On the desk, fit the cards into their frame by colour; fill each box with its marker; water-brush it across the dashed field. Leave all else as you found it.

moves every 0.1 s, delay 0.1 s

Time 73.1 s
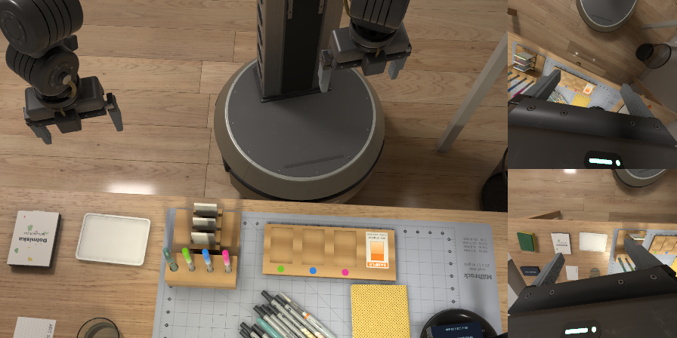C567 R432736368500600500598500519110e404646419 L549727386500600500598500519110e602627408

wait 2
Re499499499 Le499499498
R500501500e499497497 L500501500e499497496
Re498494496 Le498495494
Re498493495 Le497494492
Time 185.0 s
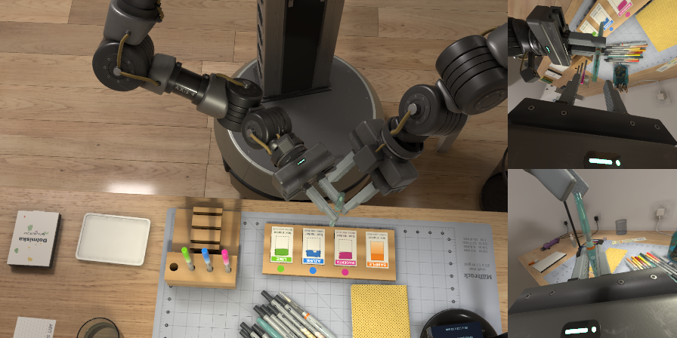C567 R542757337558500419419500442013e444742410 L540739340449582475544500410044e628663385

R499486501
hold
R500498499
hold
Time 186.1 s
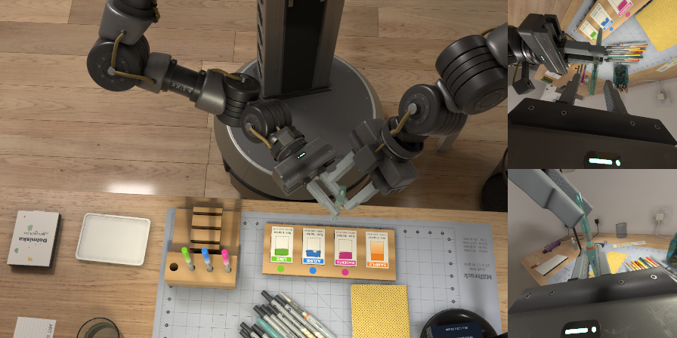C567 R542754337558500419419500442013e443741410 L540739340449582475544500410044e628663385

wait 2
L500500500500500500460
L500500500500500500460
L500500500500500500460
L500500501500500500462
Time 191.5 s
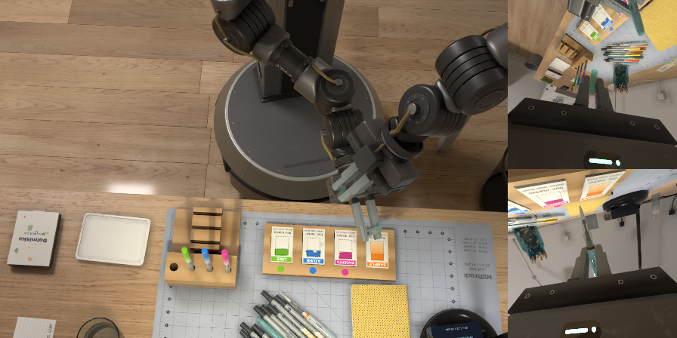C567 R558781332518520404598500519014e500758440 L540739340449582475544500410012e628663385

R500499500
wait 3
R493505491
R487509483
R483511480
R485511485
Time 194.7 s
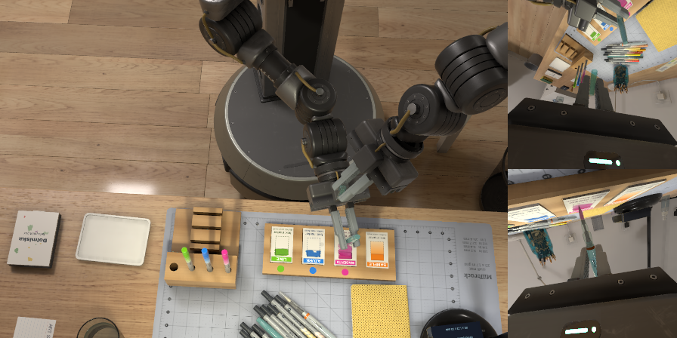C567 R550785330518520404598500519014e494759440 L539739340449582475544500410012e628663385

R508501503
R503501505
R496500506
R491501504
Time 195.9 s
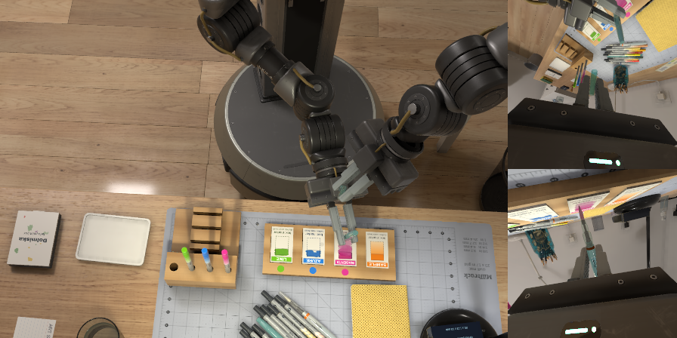C567 R548784331518520404598500519014e492760442 L540739340449582475544500410012e628663385

R485489505
R487492505
R493496503
hold
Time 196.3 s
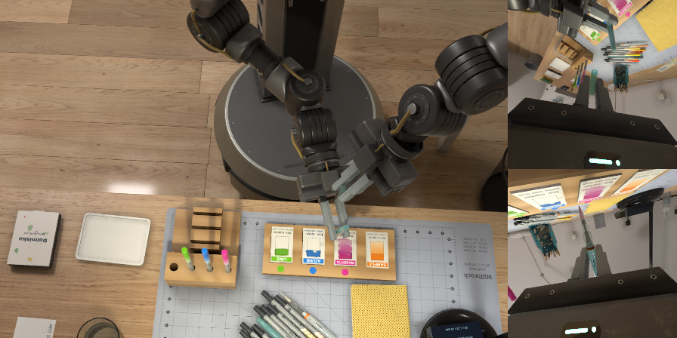C567 R543781333518520404598500519014e487760444 L539739340449582475544500410012e628663385

R500500500
hold
hold
hold
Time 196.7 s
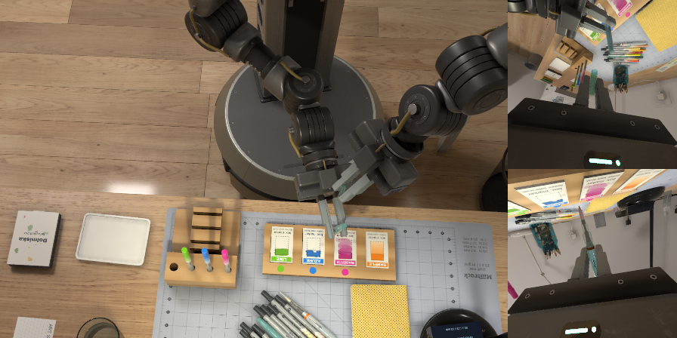C567 R543781333518520404598500519014e486760444 L540739340449582475544500410012e628663385

R493505490
R486509481
R482511478
R485510484
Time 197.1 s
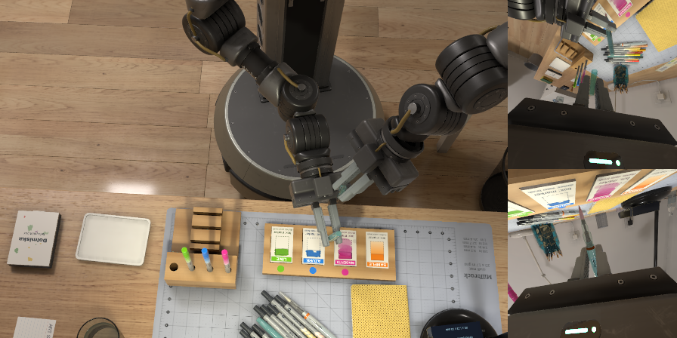C567 R539783329518520404598500518014e485760442 L540739340449582475544500410012e628663385

R491508492
R495504498
R495502501
R491501501
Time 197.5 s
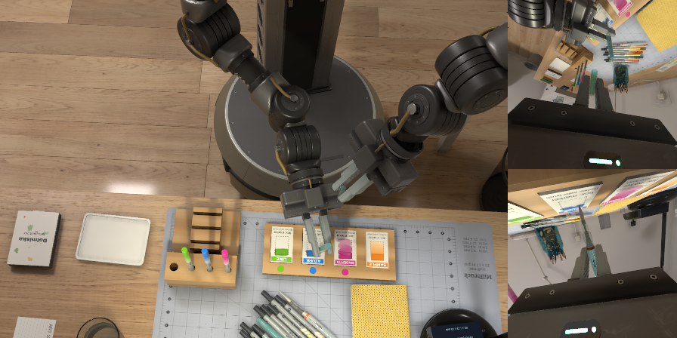C567 R536785326518520404598500519014e482760439 L540739340449582475544500410012e628663385

R489501501
R489501501
R493501504
R498501506
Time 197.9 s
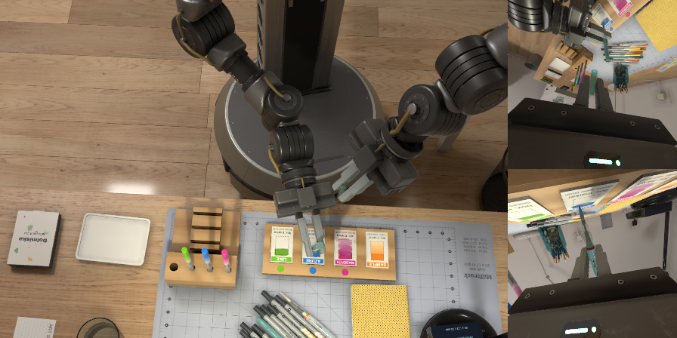C567 R532785326518520404598500519014e480760440 L539739340449582475544500410012e628663385

R505501505
R511501502
R513501500
R512501500
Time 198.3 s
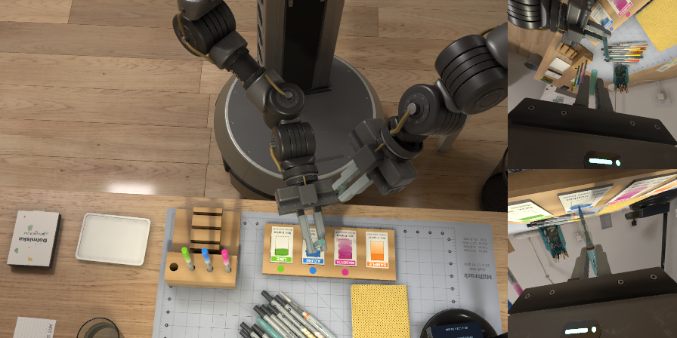C567 R535785328518520404598500518014e481760440 L539739340449582475544500410012e628663385

R508501503
R504501506
R496501506
R490501504
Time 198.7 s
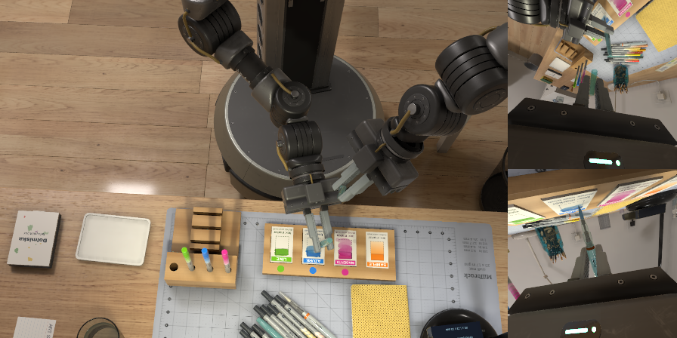C567 R536785329518520404598500519014e482760441 L540739340449582475544500410012e628663385

R487501502
R488501501
R492501503
R497501506
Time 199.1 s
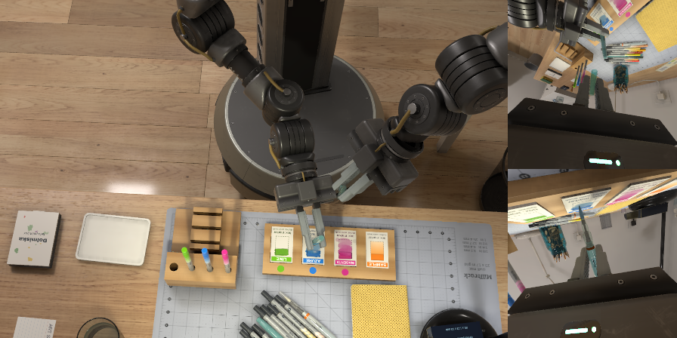C567 R532785330518520404598500519014e479760443 L540739340449582475544500410012e628663385

R504501505
R510501503
R513501500
R512501500
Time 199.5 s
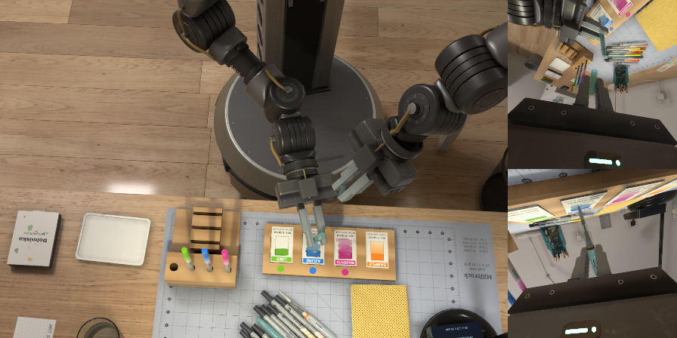C567 R535785331518520404598500518014e481761443 L539739340449582475544500410012e628663385

R508501503
R503501506
R496501505
R490501504
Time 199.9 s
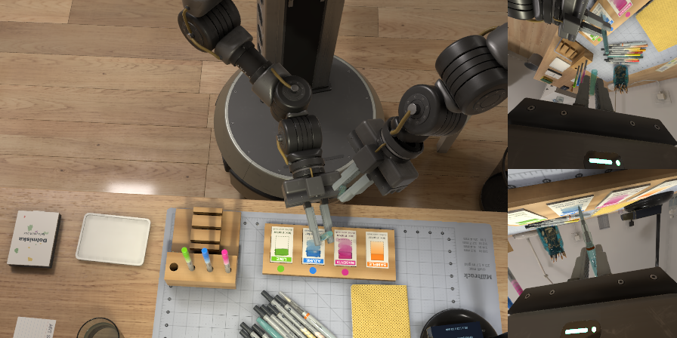C567 R537785332518520404598500519014e482761444 L540739340449582475544500410012e628663385

R486501502
R487501501
hold
R496500500
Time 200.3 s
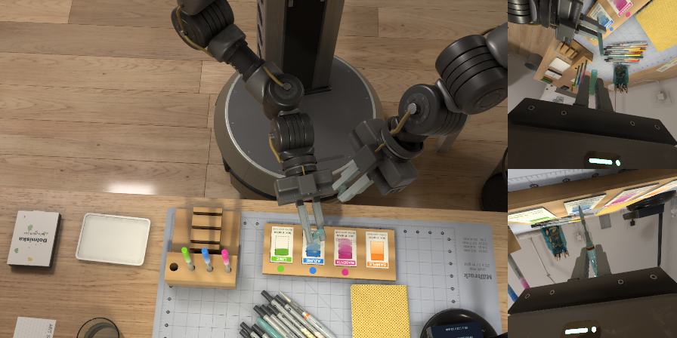C567 R533785333518520404598500519014e479761445 L540739340449582475544500410012e628663385

R499498500
R498496500
R494491502
R488488504e485500503
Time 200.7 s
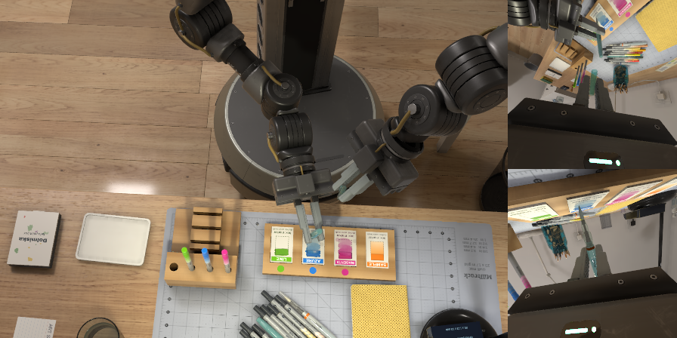C567 R532784333518520404598500519014e478761445 L540739340449582475544500410012e628663385

R486489506e482499504
R487493505
R492496503
hold
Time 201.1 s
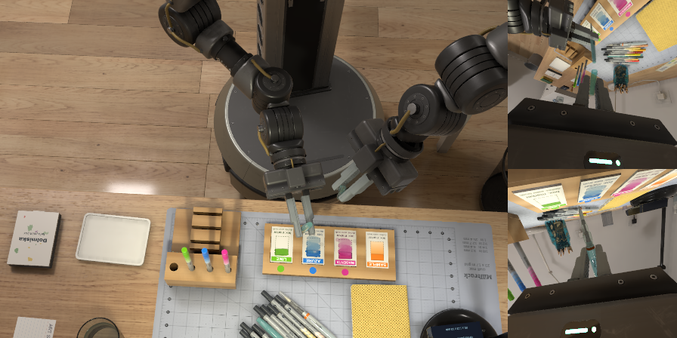C567 R527781335518520404598500519014e472760447 L539739340449582475544500410012e628663385

hold
hold
R492504490
R485508480
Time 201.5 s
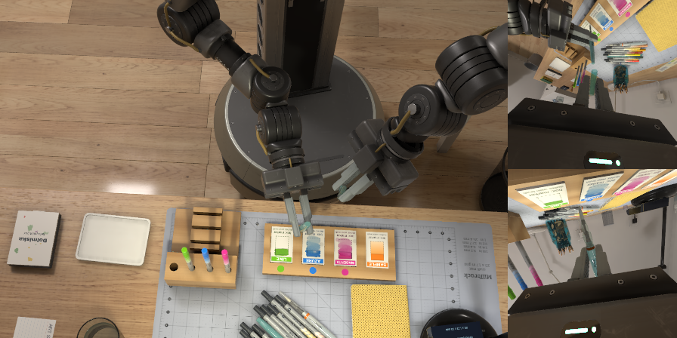C567 R527781335518520404598500519014e472760447 L540739340449582475544500410012e628663385

R482511477
R486510484501500500500
R491508492
R496504498
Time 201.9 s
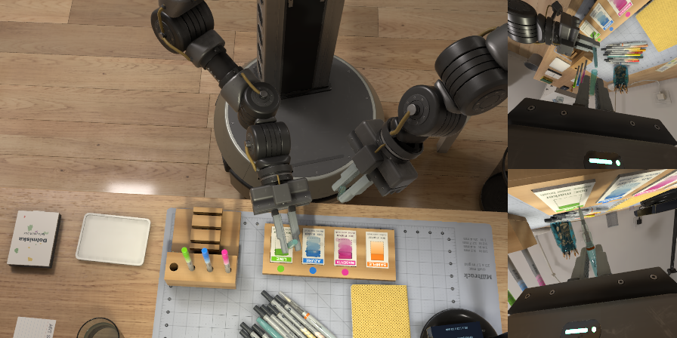C567 R520785327518521404598500518014e469760442 L539739340449582475544500410012e628663385

R495502501
R492501501
R489501501
R489500501
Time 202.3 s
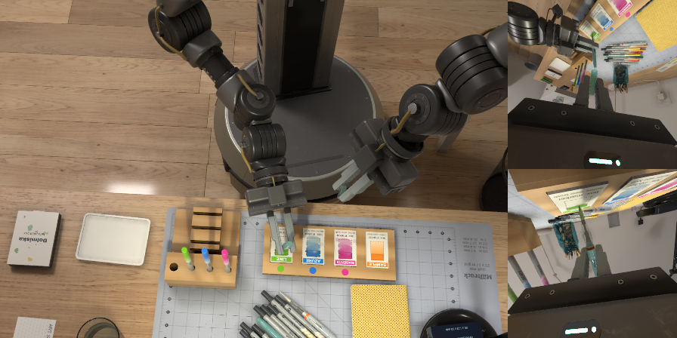C567 R518785327518521404598500518014e467759442 L540739340449582475544500410012e628663385

R492500503
R498500505
R505501505
R511501502
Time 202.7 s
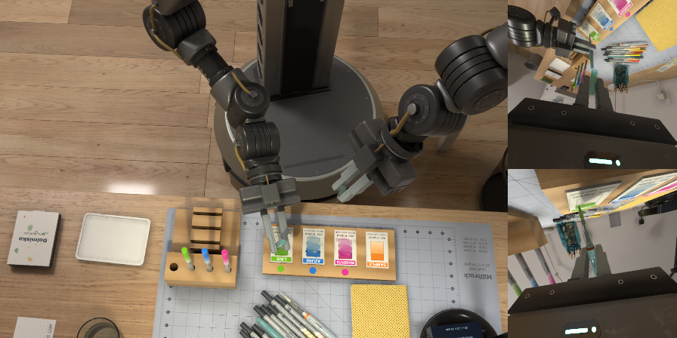C567 R516785329518521404598500518014e465759443 L539739340449582475544500410012e628663385

R513500500
R512500500
R507501503
R503500505
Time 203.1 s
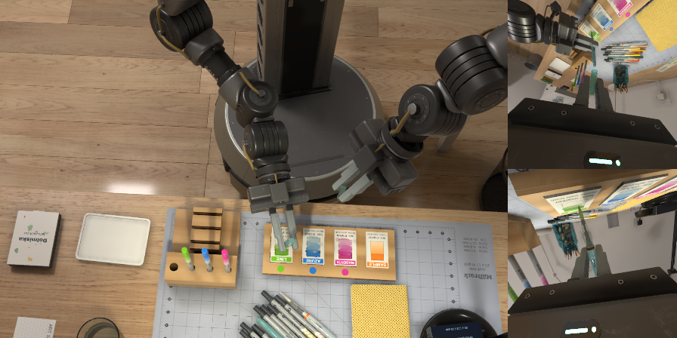C567 R520785329518521404598500518014e469760443 L540739340449582475544500410012e628663385

R496500505
R490500504
R487501501
R488500501
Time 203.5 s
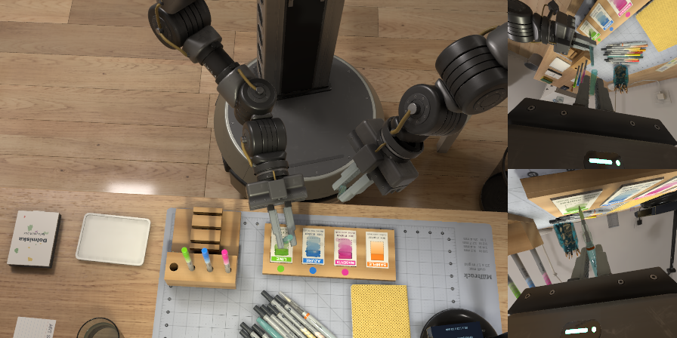C567 R519785331518521404598500518014e467760445 L540739340449582475544500410012e628663385

R493500503
R498500505
R505501504
R511500502
